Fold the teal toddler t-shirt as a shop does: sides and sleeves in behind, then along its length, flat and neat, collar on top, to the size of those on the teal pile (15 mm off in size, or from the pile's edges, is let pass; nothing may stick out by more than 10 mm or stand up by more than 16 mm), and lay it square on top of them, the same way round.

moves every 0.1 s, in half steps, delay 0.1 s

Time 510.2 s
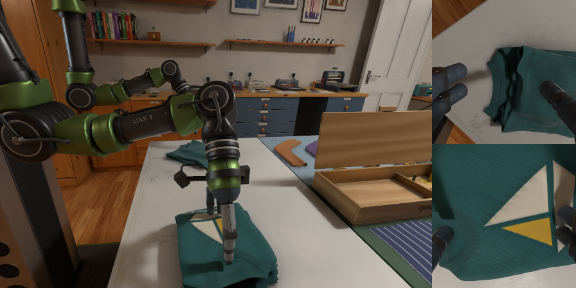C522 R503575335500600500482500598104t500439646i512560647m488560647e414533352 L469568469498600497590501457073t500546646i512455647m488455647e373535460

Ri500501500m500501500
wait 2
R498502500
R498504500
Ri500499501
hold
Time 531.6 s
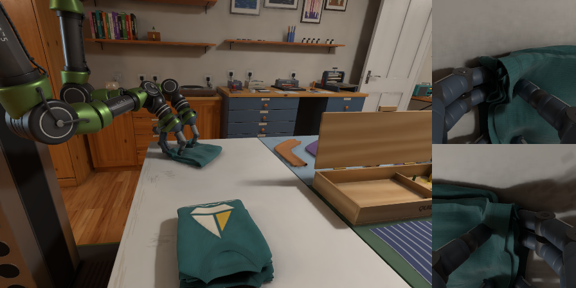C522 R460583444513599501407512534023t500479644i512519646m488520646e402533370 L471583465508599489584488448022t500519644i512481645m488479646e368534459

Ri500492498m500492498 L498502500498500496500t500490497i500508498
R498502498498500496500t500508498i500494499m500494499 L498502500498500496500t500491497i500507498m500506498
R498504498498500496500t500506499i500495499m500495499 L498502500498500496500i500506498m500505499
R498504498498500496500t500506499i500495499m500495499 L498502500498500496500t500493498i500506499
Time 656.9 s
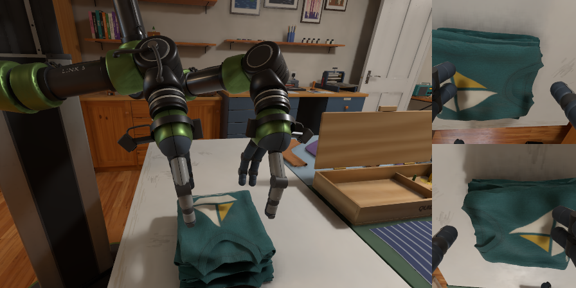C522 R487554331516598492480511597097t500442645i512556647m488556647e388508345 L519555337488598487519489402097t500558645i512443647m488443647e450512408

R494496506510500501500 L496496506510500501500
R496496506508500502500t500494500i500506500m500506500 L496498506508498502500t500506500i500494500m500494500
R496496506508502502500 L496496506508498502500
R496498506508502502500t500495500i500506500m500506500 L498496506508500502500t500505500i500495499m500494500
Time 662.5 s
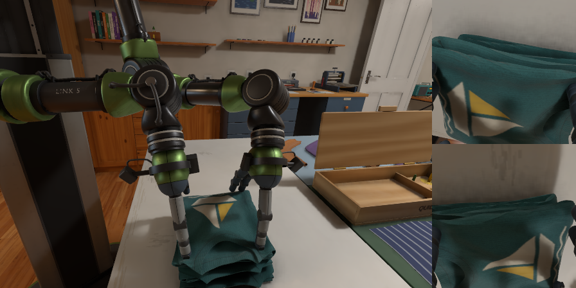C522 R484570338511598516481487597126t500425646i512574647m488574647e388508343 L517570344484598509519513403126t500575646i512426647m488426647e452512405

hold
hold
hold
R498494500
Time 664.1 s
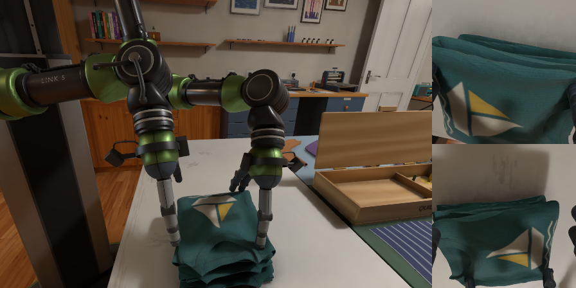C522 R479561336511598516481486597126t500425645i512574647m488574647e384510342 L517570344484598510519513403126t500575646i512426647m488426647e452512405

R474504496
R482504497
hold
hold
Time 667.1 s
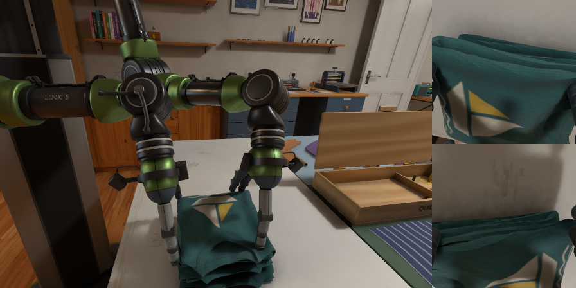C522 R479573337511598516481486597126t500425645i512574647m488574647e383510343 L517570343484598510519513403126t500575645i512426647m488426647e452512405

R488498499
R484496497
R482492497
R480488497 Lt500500501
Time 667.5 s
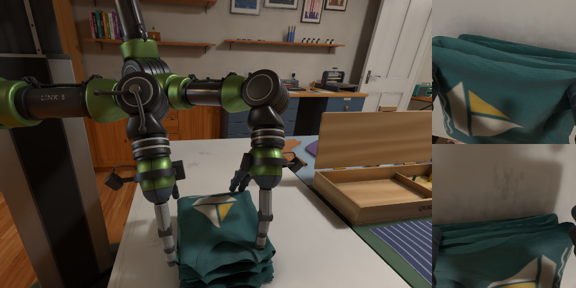C522 R478572336511598516481486597126t500425646i512574647m488574647e382510342 L517570344484598510519513403126t500575645i512426647m488426647e452511405

R484478497
R486472497
R492466496
R496464496
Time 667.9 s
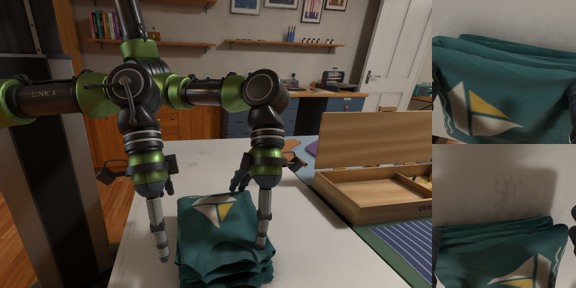C522 R475569336511598516481486597126t500425646i512574647m488574647e379511342 L517570344484598510520513403126t500575646i512426647m488426647e452511405

R498464496
R500468498
R500478498 Lt500499499
hold
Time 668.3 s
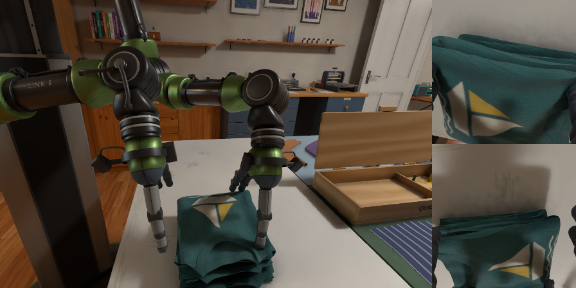C522 R475563335511598516481486597126t500425646i512574647m488574647e379511342 L517570344484598509520513403126t500575646i512426647m488426647e452512405

hold
hold
hold
R496508500 L496496500
R494516498 L496490500t500500501
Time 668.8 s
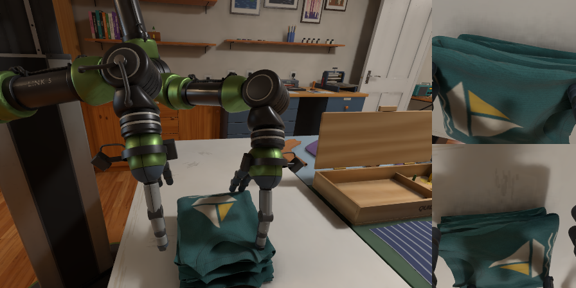C522 R475562335511598516481486597126t500425646i512574647m488574647e379511342 L517570343484598510519513403126t500575645i512426647m488426647e452512405

R492526496 L498482500
R492530496 L498474500
R494534496 L498468500
R496534496500500500500 L498466500
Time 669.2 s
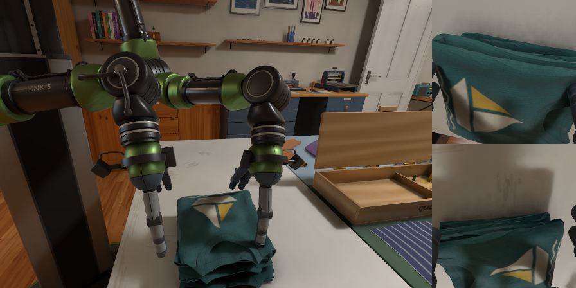C522 R474566335511598516481486597126t500425646i512574647m488574647e378511342 L517568344483598510519514403126t500575646i512426647m488426647e452511405

R498530498 L498472500
R500524500 L498478500498500500500
R504516502 L498484500
R508510502 L498486500
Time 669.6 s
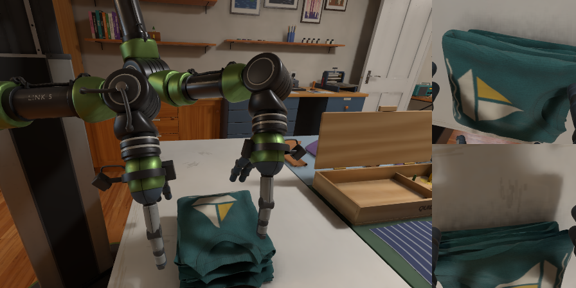C522 R474572334511598516481486597126t500425646i512574647m488574647e378511342 L517563344484598510519514403126t500575646i512426647m488426647e452511405

R510504501 L500484498498500498500
R510500501 L500482498496500498500
R508498502 L500482498
R508496502 L500482498496500500500
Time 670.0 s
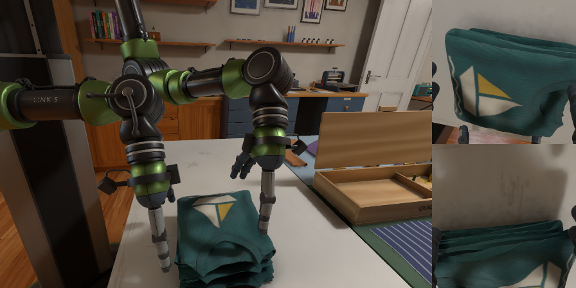C522 R476573335511598516481486597126t500425646i512574647m488574647e380511342 L517561343484598509519512403126t500575646i512426647m488426647e452511405

R508494504 L502482498496500500500
R508494504 L502482498496500498500
R508492504 L504484496496500498500
R508492502 L504486496496500498500
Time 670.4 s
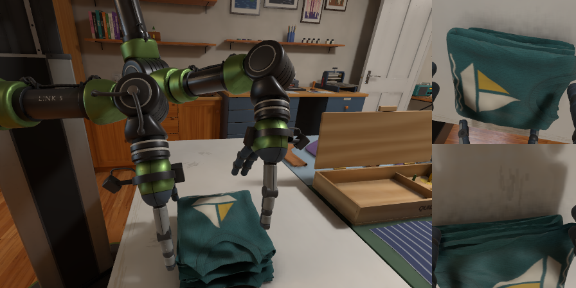C522 R478573335511598516481486597126t500425646i512574647m488574647e382510342 L518558343484599506520509402126t500575646i512426647m488426647e452511405

R508494502 L504486494496500498500
R508496502 L504488494496500500500
R506496502 L504488494496500500500
R504496502 L504490496
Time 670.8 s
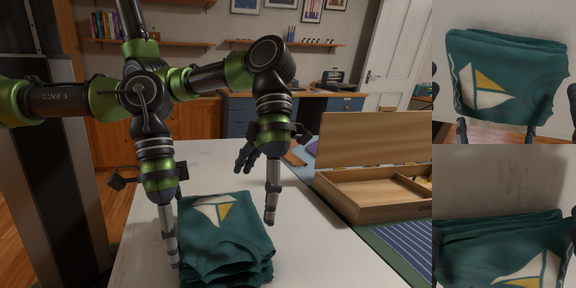C522 R480572335511598516481486597126t500425646i512574647m488574647e384509342 L519556342485599504520507402126t500575646i512426647m488426647e452511405

L504492496498500498500
L502494496498500498500
R498498500
L498496498
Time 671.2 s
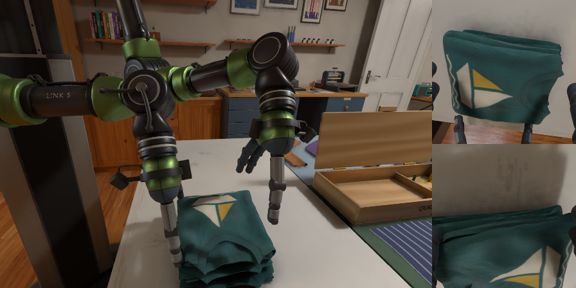C522 R481571335511598516481486597126t500425646i512574647m488574647e385509342 L520555341485599502520505402126t500575646i512426647m488426647e453511404

hold
L498498500
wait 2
R494498498
R490496499
R486496499
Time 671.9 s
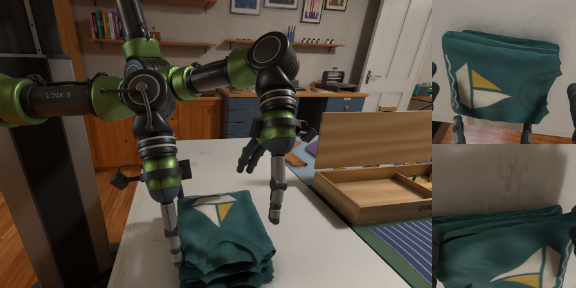C522 R481571335511598516481486597126t500425646i512574647m488574647e385509342 L520554341485599502520505402126t500575646i512426647m488426647e453511404

R484494499
R482490497
R480486497
R480478497
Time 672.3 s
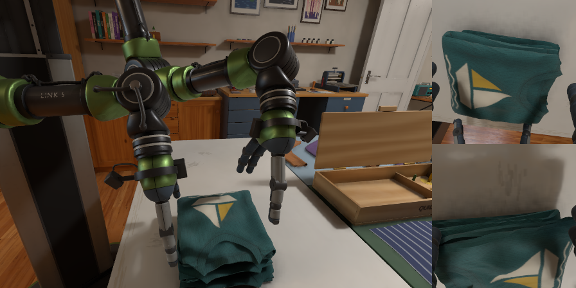C522 R478571335511598516481486597126t500425646i512574647m488574647e382510342 L520554341485599502520505402126t500575646i512426647m488426647e453511404

R482472497
R488472499
R492476498498500500500
R496480500
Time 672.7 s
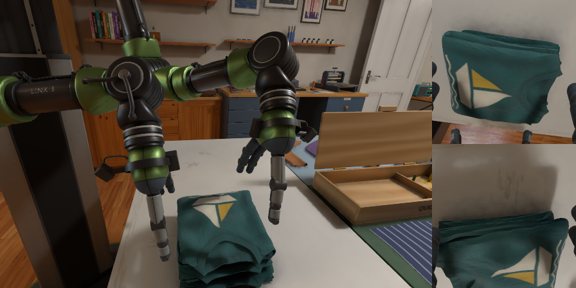C522 R476566335511598516481486597126t500425646i512574647m488574647e380511342 L520554341485599502520505402126t500575646i512426647m488426647e453511404

R498480500496500500500
R500478500496500498500
R502476500496500498500
R504474500496500498500
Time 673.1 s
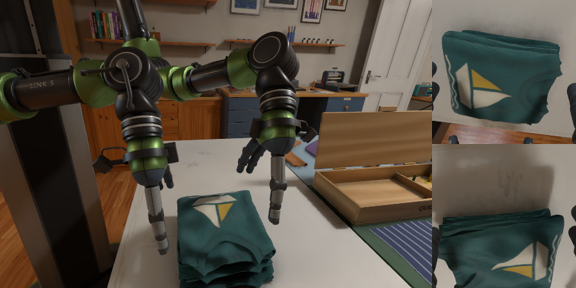C522 R476563334511598514481488597126t500425646i512574647m488574647e380511342 L520554341485599502520505402126t500575646i512426647m488426647e453511404

R504474500494500500500
R508476500494500498500
R510476499494500498500
R512478499
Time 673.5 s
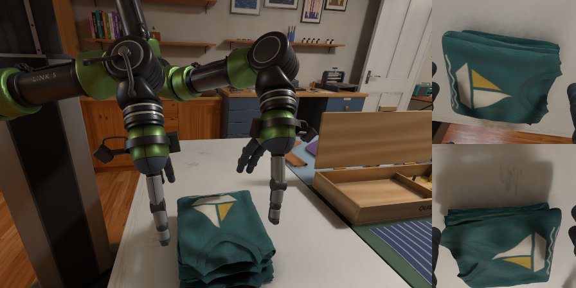C522 R477559334512599511481491598126t500425646i512574647m488574647e381511343 L520554341485599502520505402126t500575646i512426647m488426647e453511404

R514480499496500498500
R514484497496500500500
R512486497496498500500
R512488499496498498500
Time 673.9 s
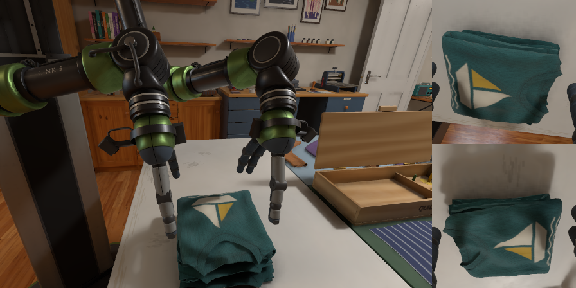C522 R480556334513599509481494598126t500425646i512574647m488574647e383510343 L520554341485599502520505402126t500575646i512426647m488426647e453511404

R510490499496500498500
R506494500
hold
hold
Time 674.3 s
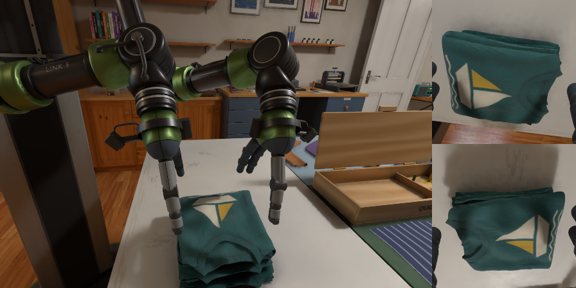C522 R482554334513599506480496598126t500425646i512574647m488574647e385509343 L520554341485599502520505402126t500575646i512426647m488426647e453511404

hold
R498494500 L496492500498500500500
R496488500 L496488500
R496484500498500500500 L496484502496500500500
R494482500 L496482504496502498500
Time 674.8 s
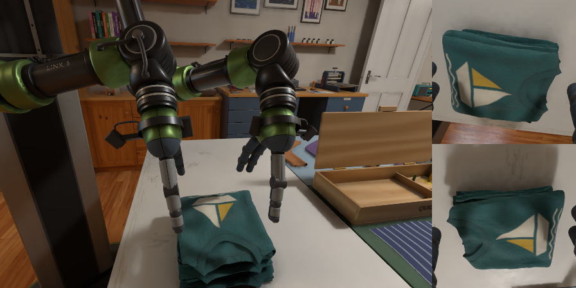C522 R482553334513599506481496598126t500425646i512574647m488574647e386509343 L520553341485599501520504402126t500575646i512426647m488426647e453511404

R494480500 L496480506
R492478500498502498500 L494478508496502498500
R490478499496502498500 L493476510496502500500
R488478499 L491476513496502500500
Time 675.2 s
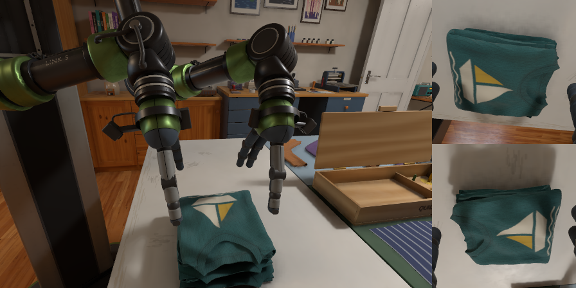C522 R481550334513599505481498598126t500425646i512574647m488574647e386509343 L519550342486599499519502402126t500575646i512426647m488426647e453511405

R486476499 L489474517496504500500
R482476499498502500500 L487476521496504498500
R478474497496502500500 L486476527496504498500
R476476497 L484474531494502498500
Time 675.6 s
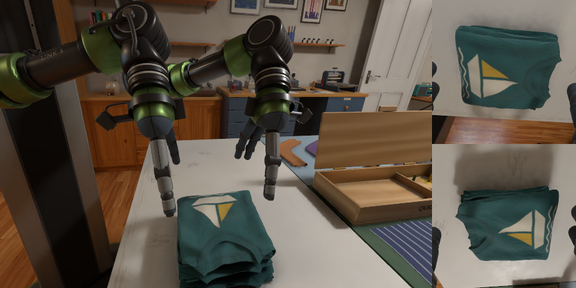C522 R479546333514599503482500598126t500425646i512574647m488574647e384509344 L518546345486599497517499401126t500575646i512426647m488426647e451512407

R474474496496502498500 L480474535494502500500
R472476496496502498500 L478476539494502500500
R466476496 L477476543496504500500
R464478494496500500500 L475476548496504500500
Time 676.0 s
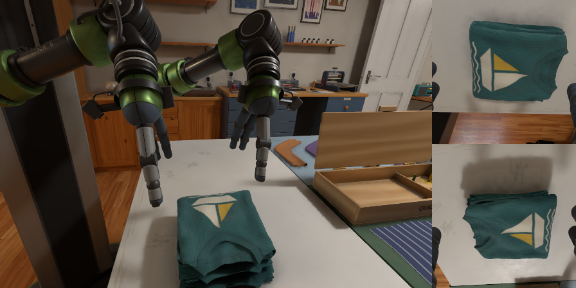C522 R475541333514599500483502599126t500425646i512574647m488574647e381510344 L515542351487599493515495401126t500575646i512426647m488426647e447513410

R462478494496500500500 L473476550496504498500
R460480494496502500500 L471478554494502498500
R458480494 L469480556496502500500
R456482495496502498500 L469482558496502500500
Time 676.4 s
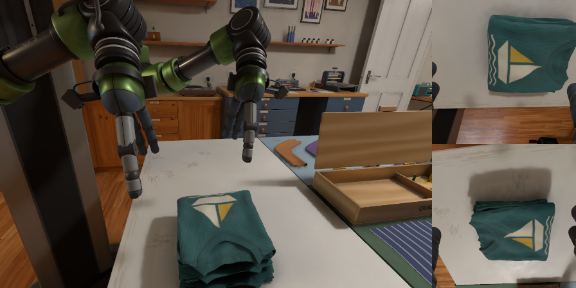C522 R469538331514599498484504599126t500425646i512574647m488574647e377512344 L510538360487599490513492401126t500575646i512426647m488426647e442514414

R455484493 L467484558496504500500
R455486493496502500500 L469484560496504500500
R455486493 L469486560496504500500
R458488494496502500500 L471486558496502500500
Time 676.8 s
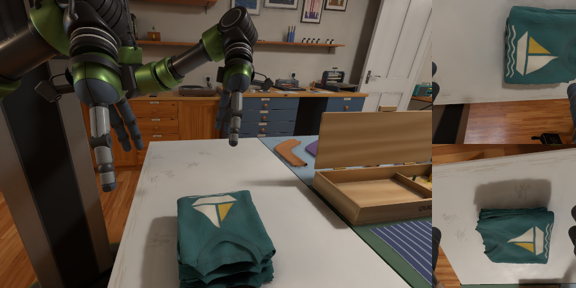C522 R461535330515599496485506599126t500425646i512574647m488574647e371513343 L505535370487598488511489401126t500575646i512426647m488426647e435515418

R460490494 L471488554
R462490494 L473490552498502500500
R464492494498500500500 L475490548498502500500
R468492496 L476492541498502500500
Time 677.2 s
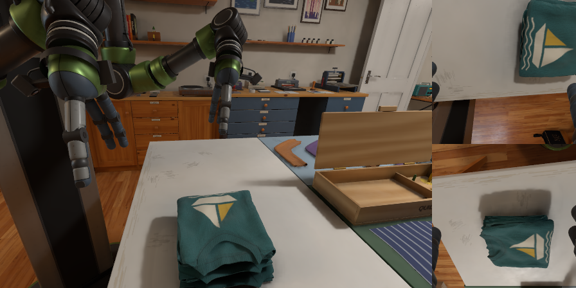C522 R454533329515599494485508599126t500425646i512574647m488574647e365514343 L501533379487598485510487401126t500575646i512426647m488426647e429515420

R478496497 L484494527
hold
hold
hold
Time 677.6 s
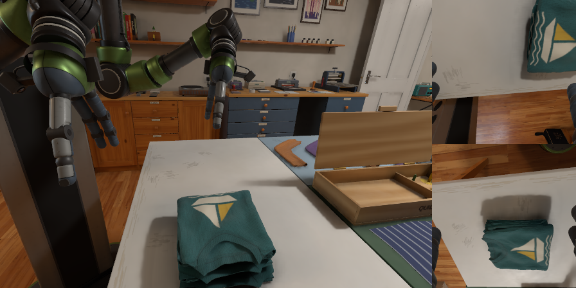C522 R451533328515599494485508599126t500425646i512574647m488574647e362514342 L498533384487598485510486401126t500575646i512426647m488426647e425515420

hold
hold
hold
hold
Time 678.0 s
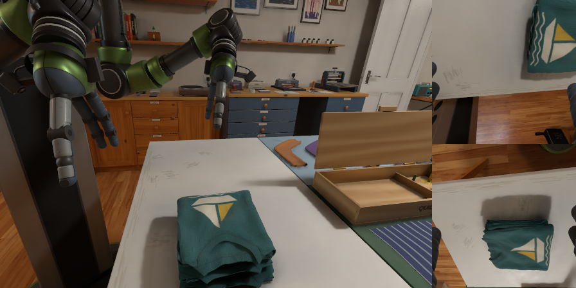C522 R451533328515599494485508599126t500425646i512574647m488574647e362514342 L498533384487598485510486401126t500575646i512426647m488426647e425515420

hold
hold
hold
hold
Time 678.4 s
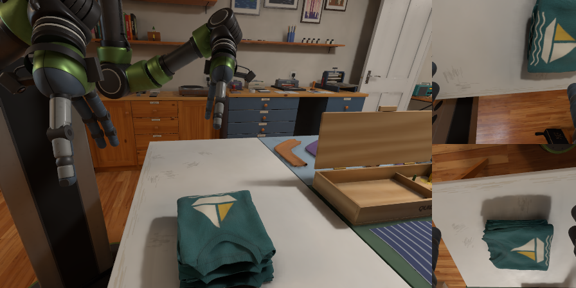C522 R451533328515599494485508599126t500425646i512574647m488574647e362514342 L498533384487598485510486401126t500575646i512426647m488426647e425515420

done
